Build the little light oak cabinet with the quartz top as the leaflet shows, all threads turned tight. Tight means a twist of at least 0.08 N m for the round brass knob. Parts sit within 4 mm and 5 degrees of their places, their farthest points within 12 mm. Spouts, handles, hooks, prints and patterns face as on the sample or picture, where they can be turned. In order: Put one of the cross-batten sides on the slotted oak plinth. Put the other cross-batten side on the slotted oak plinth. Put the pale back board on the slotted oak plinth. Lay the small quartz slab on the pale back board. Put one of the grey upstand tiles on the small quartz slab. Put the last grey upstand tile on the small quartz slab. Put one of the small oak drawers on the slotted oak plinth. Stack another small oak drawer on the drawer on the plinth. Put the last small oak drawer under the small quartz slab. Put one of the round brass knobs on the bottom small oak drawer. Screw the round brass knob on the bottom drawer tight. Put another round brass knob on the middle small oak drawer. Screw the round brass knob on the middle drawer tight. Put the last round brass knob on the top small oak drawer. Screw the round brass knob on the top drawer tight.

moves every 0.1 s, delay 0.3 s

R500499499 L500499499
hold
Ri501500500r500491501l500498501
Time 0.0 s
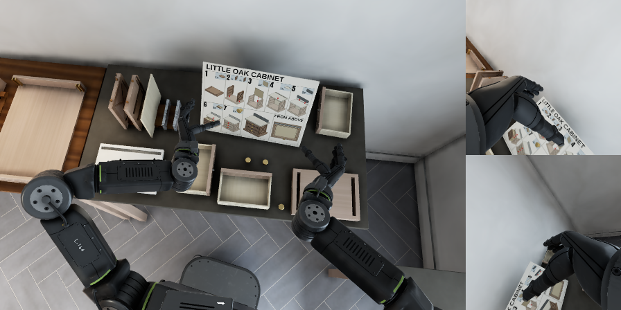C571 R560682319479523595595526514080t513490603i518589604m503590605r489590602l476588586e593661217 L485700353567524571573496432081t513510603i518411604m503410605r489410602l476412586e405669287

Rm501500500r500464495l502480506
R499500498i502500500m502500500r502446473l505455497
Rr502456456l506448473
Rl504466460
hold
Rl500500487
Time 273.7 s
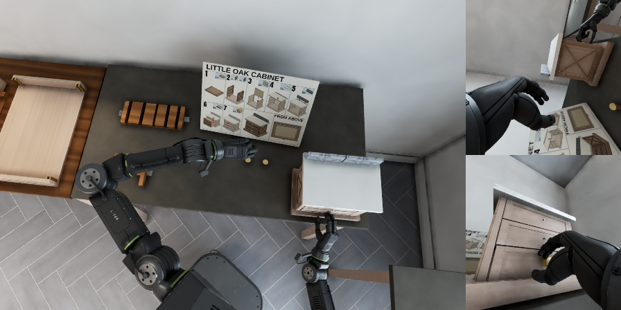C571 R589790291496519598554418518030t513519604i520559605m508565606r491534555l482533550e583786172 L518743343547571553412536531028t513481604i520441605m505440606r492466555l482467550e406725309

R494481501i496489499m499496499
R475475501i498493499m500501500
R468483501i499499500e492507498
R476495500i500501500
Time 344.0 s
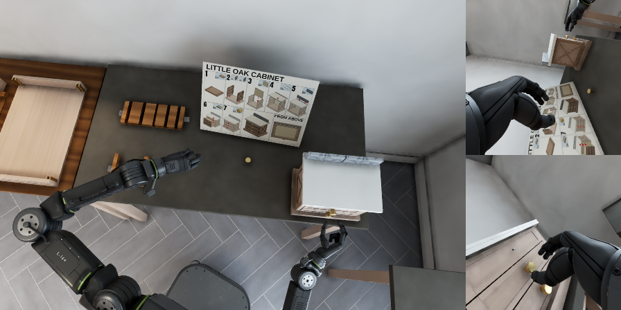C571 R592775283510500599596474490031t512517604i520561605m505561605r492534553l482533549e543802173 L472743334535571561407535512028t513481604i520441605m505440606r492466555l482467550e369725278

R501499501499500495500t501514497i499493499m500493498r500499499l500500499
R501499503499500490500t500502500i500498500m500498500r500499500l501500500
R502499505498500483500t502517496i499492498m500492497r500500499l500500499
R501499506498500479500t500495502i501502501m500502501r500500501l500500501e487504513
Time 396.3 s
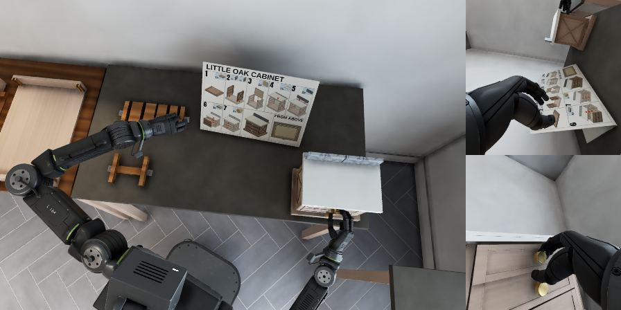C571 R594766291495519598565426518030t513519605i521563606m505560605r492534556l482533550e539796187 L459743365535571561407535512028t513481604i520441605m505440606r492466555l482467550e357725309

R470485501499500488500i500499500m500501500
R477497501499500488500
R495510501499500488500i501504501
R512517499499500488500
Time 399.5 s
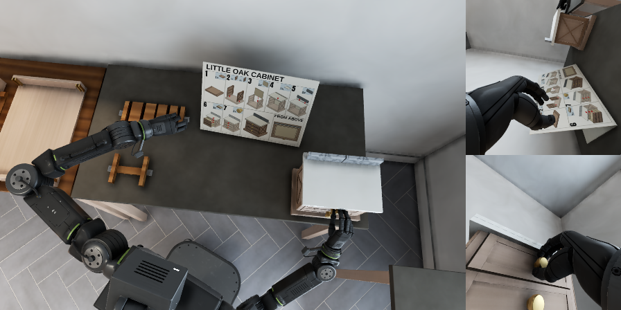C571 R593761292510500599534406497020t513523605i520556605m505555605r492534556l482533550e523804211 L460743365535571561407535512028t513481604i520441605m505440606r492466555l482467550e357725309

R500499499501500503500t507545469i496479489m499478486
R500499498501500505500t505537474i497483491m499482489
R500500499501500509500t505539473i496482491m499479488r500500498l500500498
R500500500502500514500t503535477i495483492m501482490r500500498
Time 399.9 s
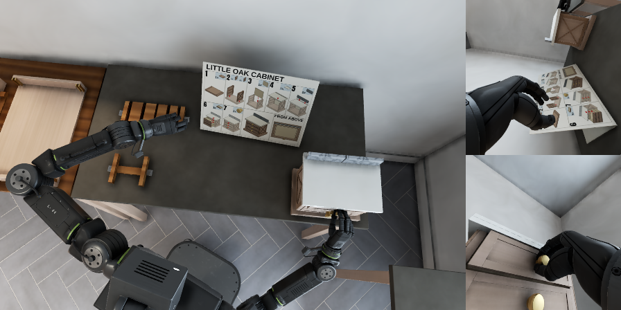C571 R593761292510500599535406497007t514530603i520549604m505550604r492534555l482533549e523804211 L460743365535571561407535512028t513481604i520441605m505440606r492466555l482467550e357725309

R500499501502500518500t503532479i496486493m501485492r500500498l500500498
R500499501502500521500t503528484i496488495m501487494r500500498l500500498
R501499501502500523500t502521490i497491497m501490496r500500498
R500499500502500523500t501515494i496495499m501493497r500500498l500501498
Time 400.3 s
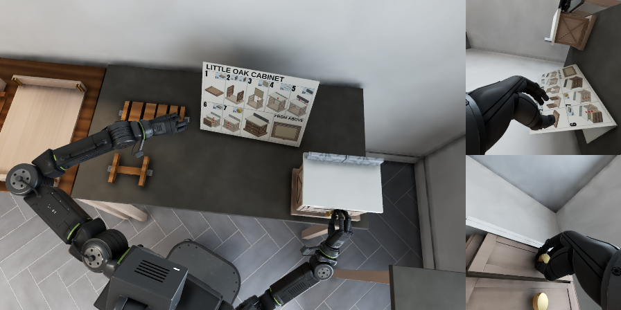C571 R593762292510500599546411495002t515534602i521548603m503549603r492534551l482533546e521804210 L460743365535571561407535512028t513481604i520441605m505440606r492466555l482467550e357725309

R500499499502500523500t500511496i498496499m502495498r500500498
R500500499502500520500t500508497i498497499m502497498
R500500498501500514500t500505498i499498499m501498499r499501499l500501499
Rt500505499i499499500
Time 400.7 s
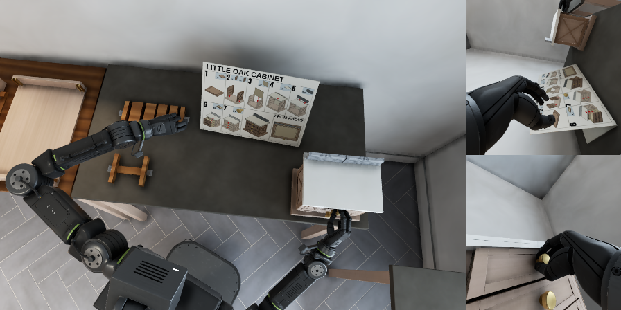C571 R593761293511500599567426493005t514532603i521550604m504550604r492534549l482534544e523804204 L460743365535571561407535512028t513481604i520441605m505440606r492466555l482467550e357725309

Rt501510497i498496499m500495498
Rt503520492i498491497m500491496r500501500
Rt504524488i497488495m500488494
Rt504523489m500489495r500501499
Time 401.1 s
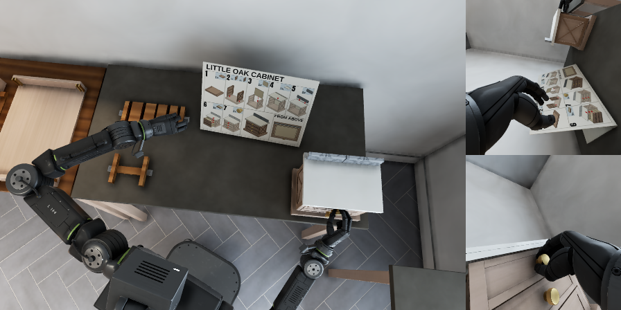C571 R593762292511500599578438492008t513531603i521551605m505551604r491535548l482535543e531800193 L460743365535571561407535512028t513481604i520441605m505440606r492466555l482467550e357725309

R500499499t503520490i498490496m500490495r500501499
hold
Rt502518492i498491497m500491496
R500499498
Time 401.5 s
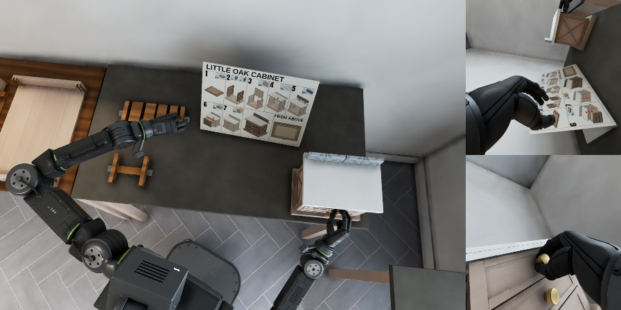C571 R593762293511500599578438492006t514532603i520551605m505551604r492535548l482535543e531800193 L460743365535571561407535512028t513481604i520441605m505440606r492466555l482467550e357725309

hold
Rt502517492
Rt502517493i498492497m499492497
Rt502516493
R501499498t501508497i499496499m500496499
R502499498500499499500t500501500i501500500m501500500
R502498498500499495500t500499500i500501500m501501500
R501498499499500490500t500499500i500502500m501502500
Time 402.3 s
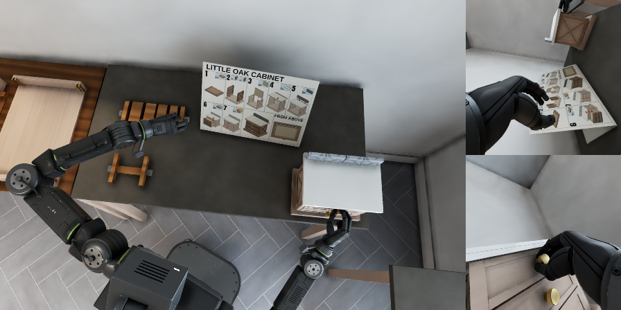C571 R593761293511500599578438492006t514532603i520551604m504550604r492536547l482535543e531800193 L460743365535571561407535512028t513481604i520441605m505440606r492466555l482467550e357725309

R501498499499500482500t500499499i499502500m500503500e476511533
R500500498497500474500t500499499i500504500m500503500
R500500498497500468500t499494500i500508501m500506500r500500501l500500501
R500500498496500465500t498492501i500510501r500498505l500498505
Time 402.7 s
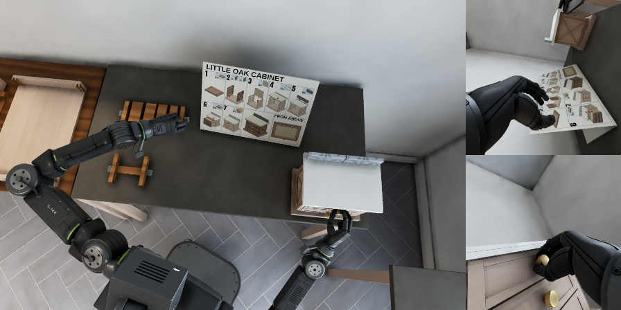C571 R594761292510500599575434492011t515528604i520552605m505552604r492536547l482535543e529801196 L460743365535571561407535512028t513481604i520441605m505440606r492466555l482467550e357725309

R500500498498500471500t497492501i500510501m500504501r500499504l500499504
R500499499499500482500t498496501i500507501l500499502
R499499499t499499500i500506500r500498503l501499502
Rt500501500r500498503l501499503
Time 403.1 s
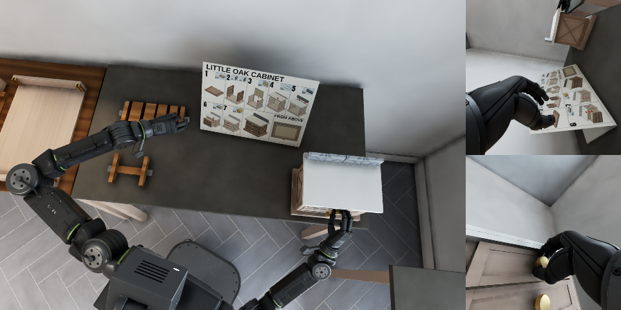C571 R594761292511500599548413495022t514523604i520558605m505557604r492535549l482534544e522804210 L460743365535571561407535512028t513481604i520441605m505440606r492466555l482467550e357725309

Ri501505500
Ri501505501
R500498498t500505500i501498501m500495500r500501502
R499498496i501491501r500501501e503500493
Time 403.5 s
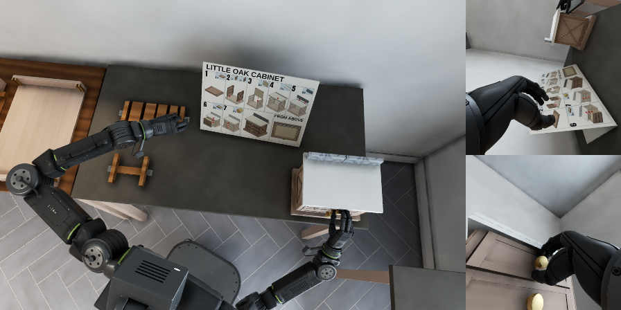C571 R594761292511500599534406496028t513519604i519561605m505559605r492533553l482533548e522804213 L460743365535571561407535512028t513481604i520441605m505440606r492466555l482467550e357725309

Ri501491500m500495500e504500490
Rt500499500i500494500m500496500
R500500497500500501500t501506499i499498499m500497499
Rt503525490i498490495m500489494r500500498l500500499
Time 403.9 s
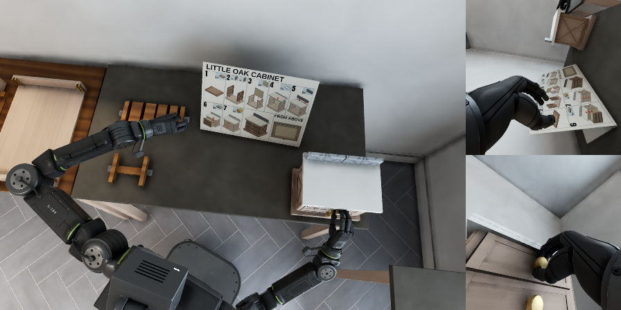C571 R593761292511500599534406496020t513522605i520556606m505555605r492533555l482533550e522804213 L460743365535571561407535512028t513481604i520441605m505440606r492466555l482467550e357725309

R500500498500500502500t506543475i497480490m499480488l500500498
R500499498500500504500t508548463i496475486m499475483r500500497
R500499500501500508500t507542467m498478485l501500498
R500500502501500512500t507542467i498475486m499477485r500500498l501501498
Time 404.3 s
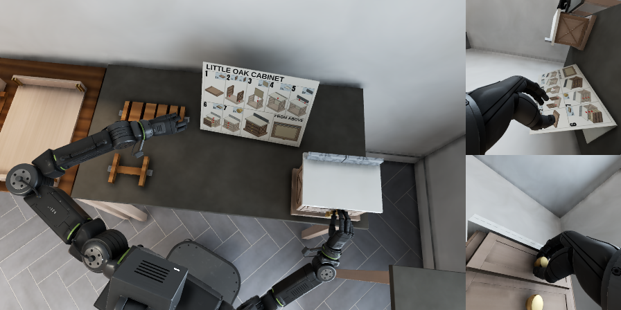C571 R593761291511500599535406496008t514529603i519549604m505550604r492534554l482533549e523804210 L460743365535571561407535512028t513481604i520441605m505440606r492466555l482467550e357725309

R500500503502500516500t506540470i496478488m499478486r500500498e500500490
R500500503502500519500t505536475i496480490m499480488r500500498l500500498
R500499503502499522500t504532480i496484493m500484491r500500498l500500498
R500499501502499523500t503527485i497487494m500486493r500500498
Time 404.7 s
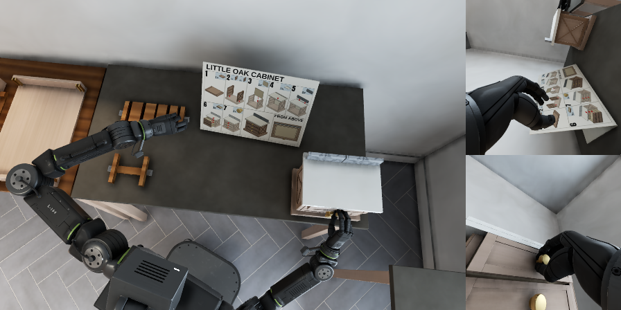C571 R593761292511500599542409495004t514532602i520548603m504549603r492533552l483533547e522804210 L460743365535571561407535512028t513481604i520441605m505440606r492466555l482467550e357725309

R500499500502499523500t502521490i496491496m500489495r500501498l500500498
R500498498502500522500t502514495i495497499m500492497l500501498
R500499498502500518500t502508497i497498499m499494498
R500500499t503507498i498498499m500495498r499501499
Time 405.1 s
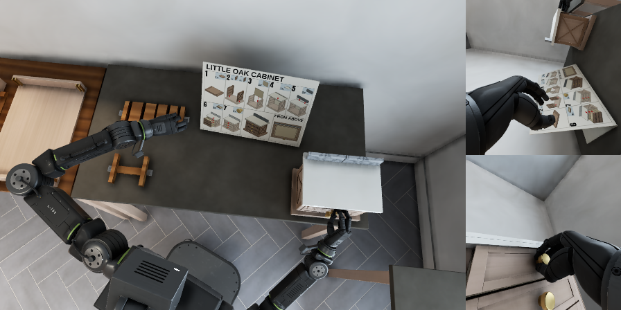C571 R593761293511500599565424493003t512532602i523546603m506550604r492533549l482533545e523804204 L460744365535571561407535512028t513481604i520441605m505440606r492466555l482467550e357725309

Rt503507498l500501500
Rt503514495i498493497m500490495
R500499499t505525488i497487494m499485492r500501499
Rt506532482i497484492m499482490
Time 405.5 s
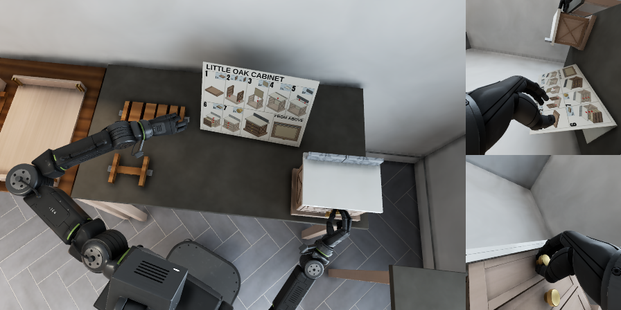C571 R593761293511500599578438491007t511530602i520549604m505551604r492535548l482534543e530801194 L460743365535571561407535512028t513481604i520441605m505440606r492466555l482467550e357725309

Rt503517493i498492497m500491496
Rt500498500i500501500m502501500r500499500
Rt499497501i499502501m501502501
Rt499497500i499502500m501502500
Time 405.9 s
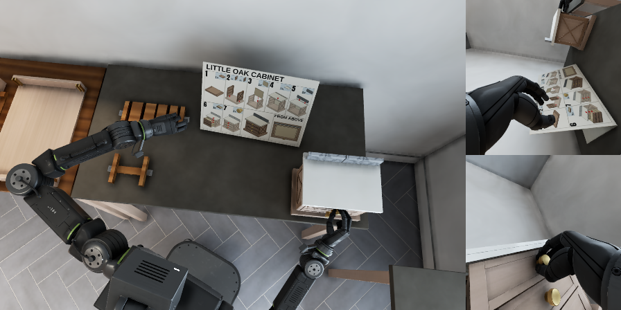C571 R593761293511500599578438492004t512532602i521547603m503549603r491536547l482535543e530801194 L460743365535571561407535512028t513481604i520441605m505440606r492466555l482467550e357725309

Rt499498500i499503500m501503500
Rt499497500i500503500m501503500
Rt500493501i500508501m500507501r500500502l500499502
Rt501491502i500510502r500499505l500498503
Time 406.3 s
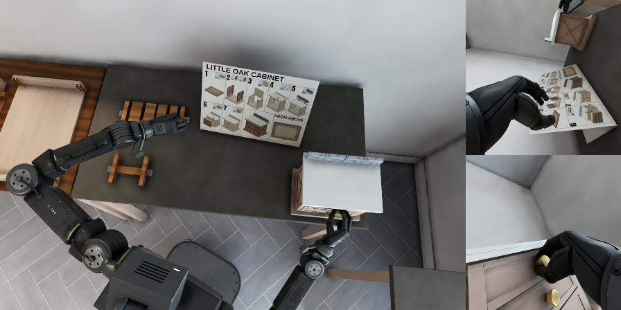C571 R593761293511500599578438492010t512528603i521550604m505552604r492535547l482535543e530801194 L460743365535571561407535512028t513481604i520441605m505440606r492466555l482467550e357725309

Ri500511502l500498505
Rt501497501i500509501l500500503
Rr500500502l500500503
R500499498r500500502
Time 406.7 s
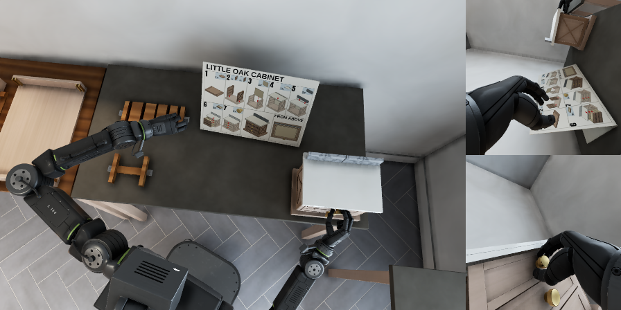C571 R593761293511500599578438492025t512521604i520558605m505559605r492534551l482533545e530801194 L460743365535571561407535512028t513481604i520441605m505440606r492466555l482467550e357725309

R499496497498497500500i500498500
R497491494494492501500i500496500r500500502l501500501
R492489494490487499500i500496500
R485489495487485496500i501498500
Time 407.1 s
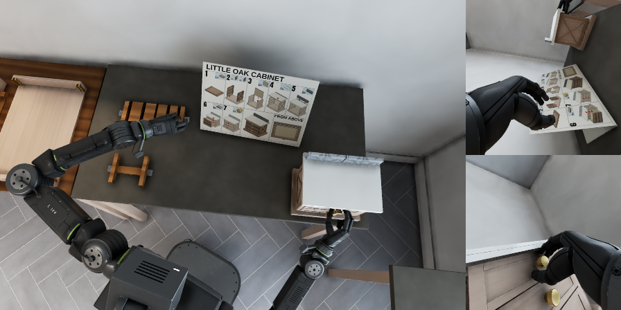C571 R593761293511500599578438492030t512519605i520564606m505559605r492534553l481533549e530801194 L460743365535571561407535512028t513481604i520441605m505440606r492466555l482467550e357725309

R486497498488487492500l500500501
R496509498492492489500i502503500
R509520498496496488500i502505501
R520526497498499488500
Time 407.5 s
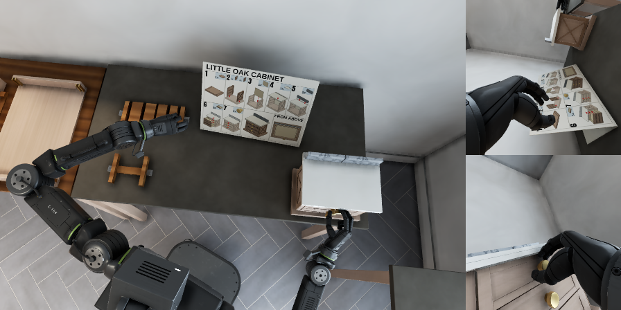C571 R590759291497512599577437510026t513519605i518555605m505559605r492534555l482533550e545790180 L460743365535571561407535512028t513481604i520441605m505440606r492466555l482467550e357725309

R522518498498500488500i500501500
R517501497498500489500
R502484498499500489500i499497499
R483474499499500488500
